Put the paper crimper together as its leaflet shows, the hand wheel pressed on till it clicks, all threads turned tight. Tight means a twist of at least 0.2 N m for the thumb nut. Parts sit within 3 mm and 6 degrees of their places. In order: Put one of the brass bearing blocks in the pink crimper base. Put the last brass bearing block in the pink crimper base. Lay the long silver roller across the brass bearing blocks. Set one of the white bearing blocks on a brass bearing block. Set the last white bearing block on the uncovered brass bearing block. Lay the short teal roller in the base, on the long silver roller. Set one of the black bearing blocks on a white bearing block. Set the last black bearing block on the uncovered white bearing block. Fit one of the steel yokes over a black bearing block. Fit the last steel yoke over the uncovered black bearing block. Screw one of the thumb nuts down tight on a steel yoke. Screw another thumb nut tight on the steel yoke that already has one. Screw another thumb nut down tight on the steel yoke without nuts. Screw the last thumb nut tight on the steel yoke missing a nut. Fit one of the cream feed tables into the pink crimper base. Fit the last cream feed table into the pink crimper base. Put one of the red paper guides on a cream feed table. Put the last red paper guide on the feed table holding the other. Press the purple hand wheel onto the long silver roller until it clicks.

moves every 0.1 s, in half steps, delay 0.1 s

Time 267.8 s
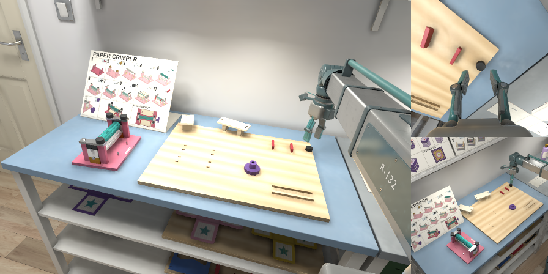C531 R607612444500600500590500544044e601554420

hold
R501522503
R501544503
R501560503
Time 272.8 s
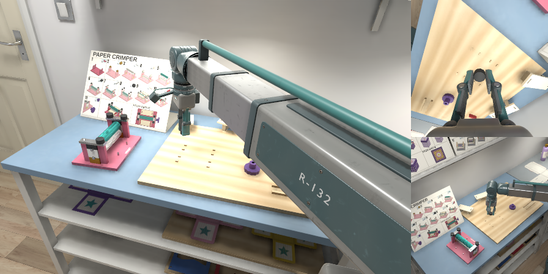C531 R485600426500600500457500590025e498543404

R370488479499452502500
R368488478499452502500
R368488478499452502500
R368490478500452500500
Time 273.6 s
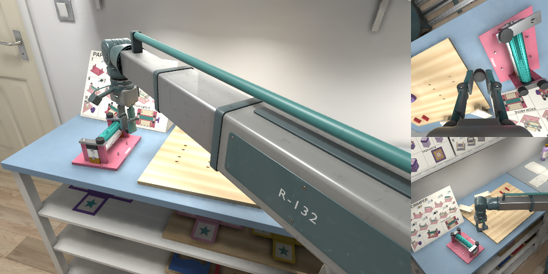C531 R439596419500600500414501551025e454540400

R370490479502452501500
R371496477502452501500
R377504479500454500500
R405526485499464502500
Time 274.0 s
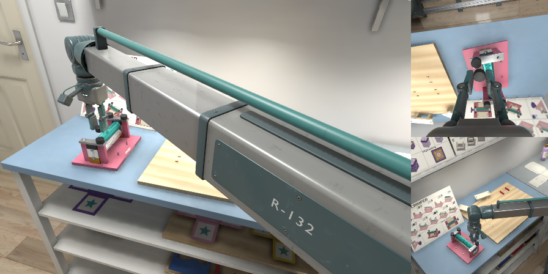C531 R417595415500600500403500525025e434539397

R437542490499476502500
R470540495
hold
hold
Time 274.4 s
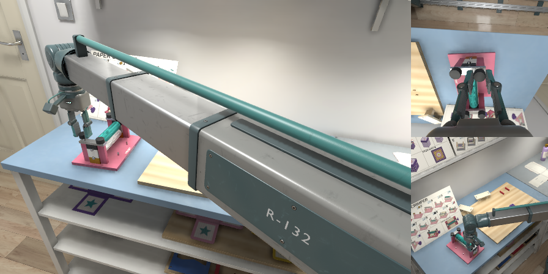C531 R409601414500600500401500515025e427544397

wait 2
R499502502
R499504502498500499500
R499506502
R501508503
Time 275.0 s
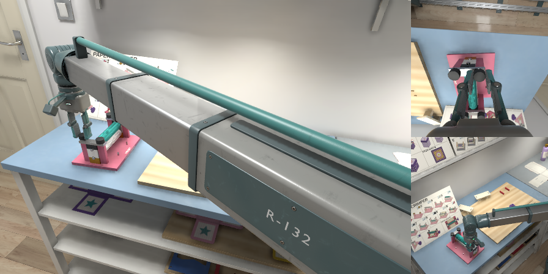C531 R409601414500600499401500515025e427545397

R502508501
hold
R500502500
hold
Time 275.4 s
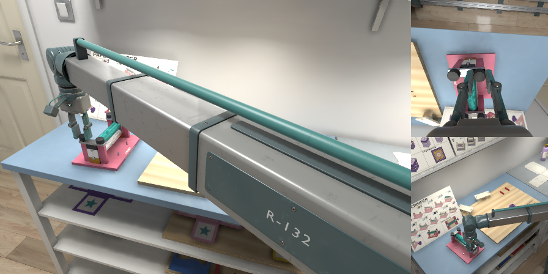C531 R409602414500600499401500515025e427545397

hold
R500502500500526500500
R500502500500554500500
R500502500500590500500
R500502500500612500500
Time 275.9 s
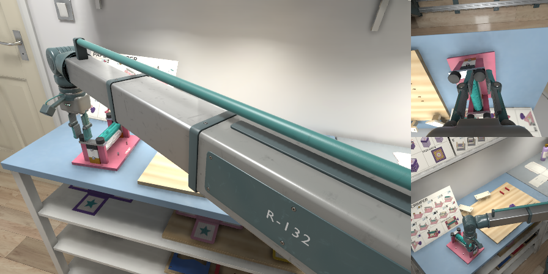C531 R409602414500600499408500539025e427545397

R500502500500628500500
R500502500500632500500
R500502500500634500500
R500502500500634500500
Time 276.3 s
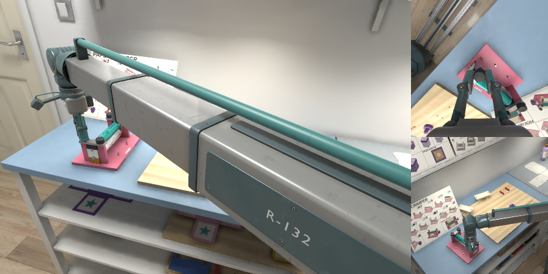C531 R409602414499600500458500591025e427545397

R500502500500636500500
R502502501500636500500
R502502501500636500500
R502502501500634500500
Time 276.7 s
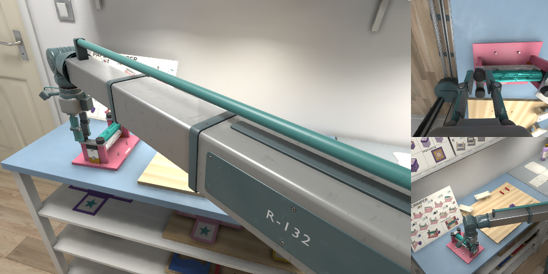C531 R409602414499600500533500594025e427545397

R500502500500634500500
R500502500500634500500
R500502500500636500500
R500504500500636500500
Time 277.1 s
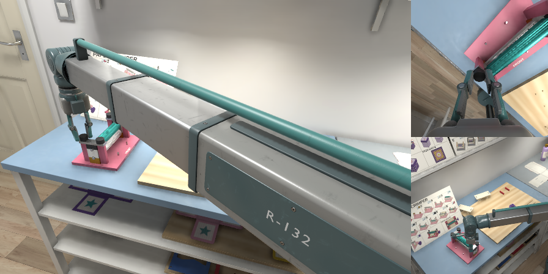C531 R409602415499600501585500553025e427545396

R501504498500636500500
R501504498498634499500
R501504498498634499500
R501504498500634500500
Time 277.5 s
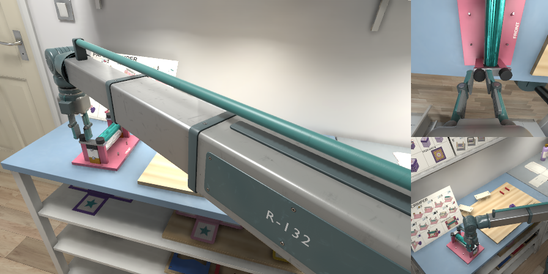C531 R409602415500600501595500469025e427545397

R501504498500636500500
R501504498500636500500
R501504498500636500500
R500504500500634500500
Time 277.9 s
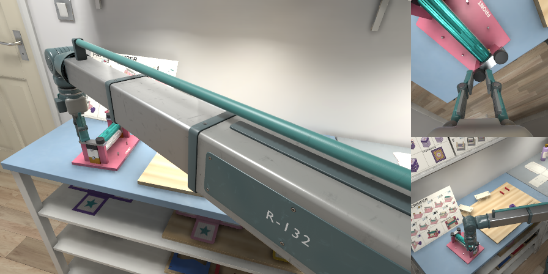C531 R409602414501600501555500416025e427545397

R500504500500634500500
R500504500500632500500
R500504500500618500500
R500504500500598500500
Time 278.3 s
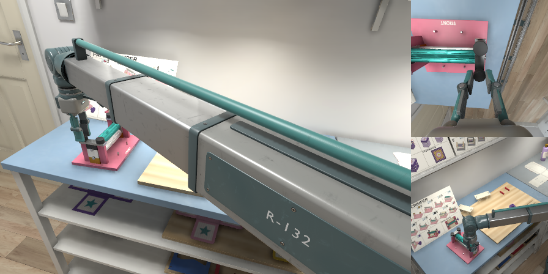C531 R409602414501600500474500403025e427546397

R500504500500562500500
R500504500500532500500
hold
hold
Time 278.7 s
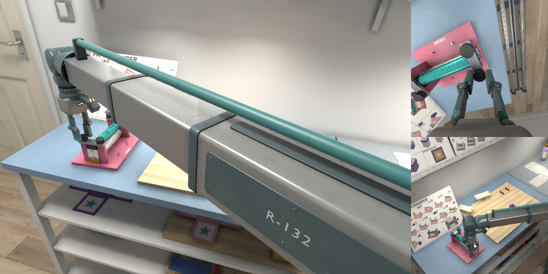C531 R409602414501600500449500414025e427546397

hold
hold
R500500500500500500500
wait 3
R500502500500472500510
R500502500500442500509
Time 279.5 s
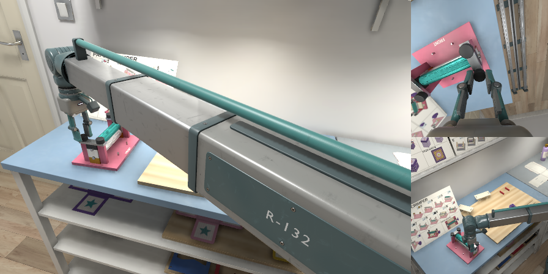C531 R409602414501600500449500414025e427546397

R500504500500406500500
R500502500500382500500
R500500500500366500500
R500500500500360500500
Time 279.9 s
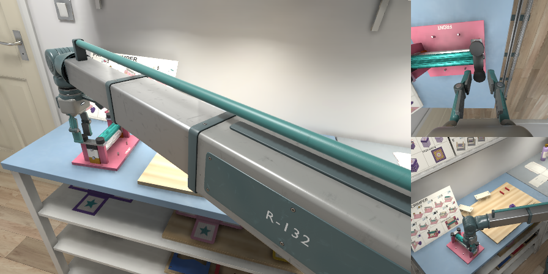C531 R409603414501600500499500400034e427546397

R500500500500358500500
R500500500500358500500
R500500500500358500500
R500500500500358500500
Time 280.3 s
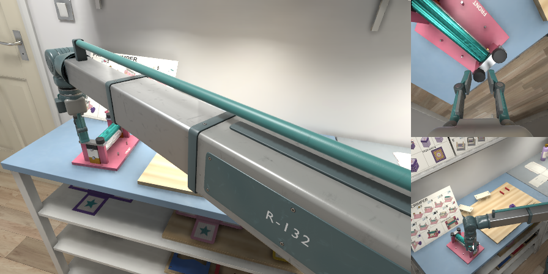C531 R409603414500600501572500430034e427546396

R500500500500358500500
R500500500500360500500
R500500500500360500500
R500500500500358500500
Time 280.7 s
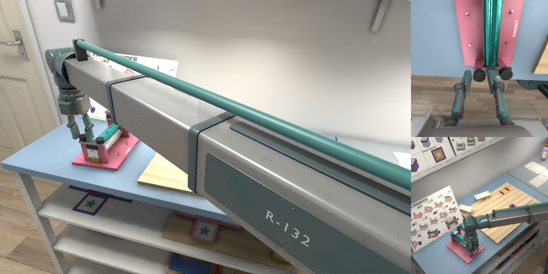C531 R409603414500600501600500504034e427546396

R500500500500358500500
R500500500500358500500
R500500500500358500500
R500500500501358498500
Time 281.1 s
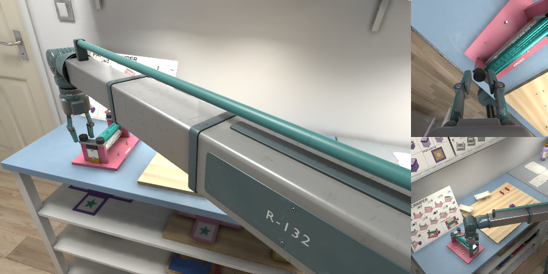C531 R409603414499600500566500575034e428546397

R500500500501358498500
R500500500500358500500
R500500500500358500500
R500500500500358500500
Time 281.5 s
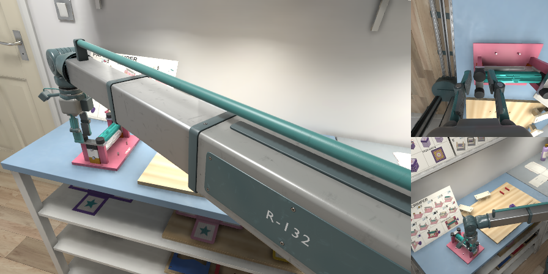C531 R409603414499600500490500600034e427546397

R500500500500358500500
R500500500500358500500
R500500500500358500500
R500500500500362500500
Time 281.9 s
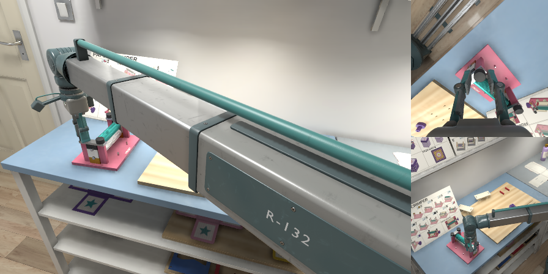C531 R409603414500600499421500561034e427546397

R500500500500376500500
R500500500500402500480
R500500500500462500500
R500500500500522500500
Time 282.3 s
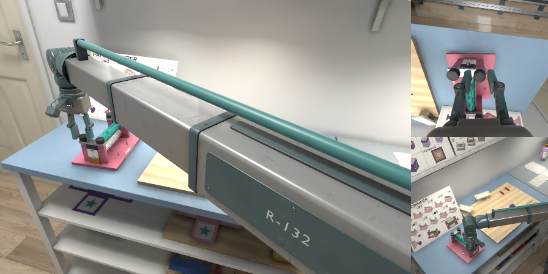C531 R409603414500600499400500499034e427546397

R500500500500580500500
R500502500500614500500
R500502500500632500500
R500502500500638500500
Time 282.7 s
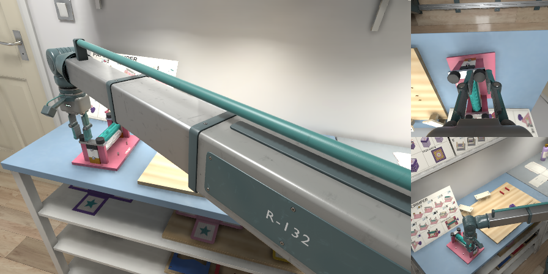C531 R409603414500600499409500541024e427546397

R500502500500640500500
R500502500500642500500
R500502500500642500500
R500502500500642500500
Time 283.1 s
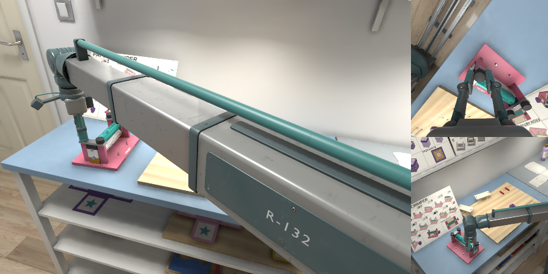C531 R409603414499600500466500594024e427546397

R500502500500642500500
R500502500500642500500
R501502498500642500500
R501502498500642500500
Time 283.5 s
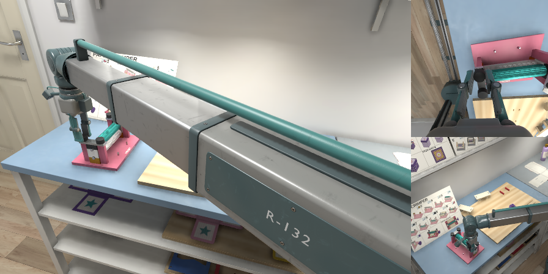C531 R409603414499600500545500589024e427546397

R501502498500642500500
R501502498500642500500
R501502498500642500500
R501502498498642499500
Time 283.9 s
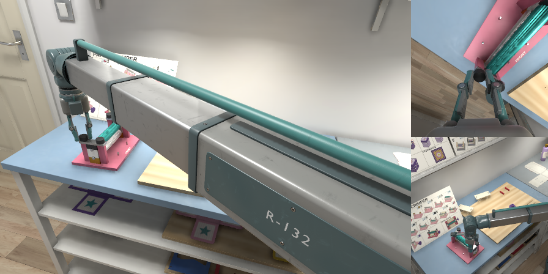C531 R409603415499600501592500538024e427546396

R501502498498642499500
R501502498498642499500
R501502498498642499500
R499502497498642499500
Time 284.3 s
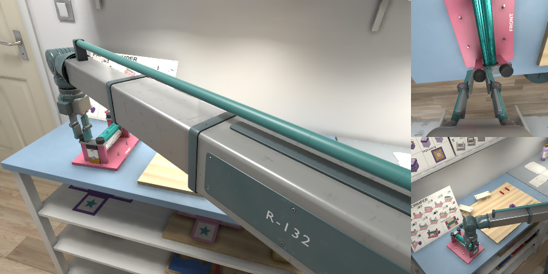C531 R409603415500600501587500450024e427546397

R499502497498642499500
R498502499498642499500
R498502499498642499500
R498502499498638499500
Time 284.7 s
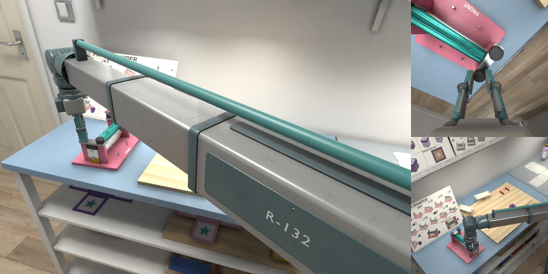C531 R409603414501600500524500403024e427546397

R500502500500624500500
R500502500500602500500
R500502500500566500500
hold
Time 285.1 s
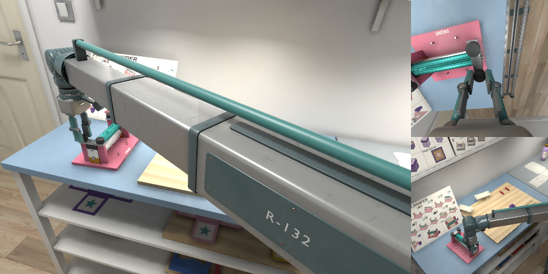C531 R409603414501600500457500410024e427546397

hold
hold
hold
R500502500499472502510
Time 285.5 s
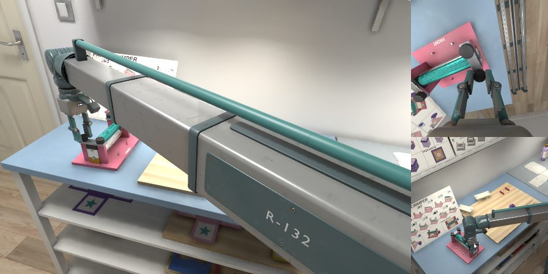C531 R409603414501600500449500414024e427546397

R500502500499442502500
R500502500500406500500
R499500502500382500500
R500500500500366500500
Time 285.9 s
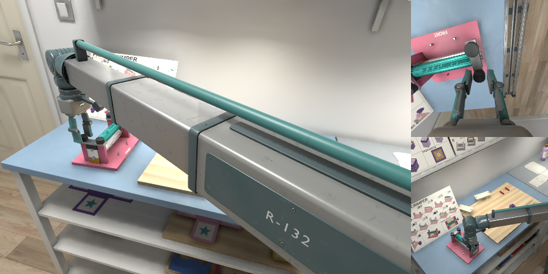C531 R409603414501600500481500402034e427546397

R500500500500362500500
R500500500500360500500
R500500500500358500500
R500500500500358500500
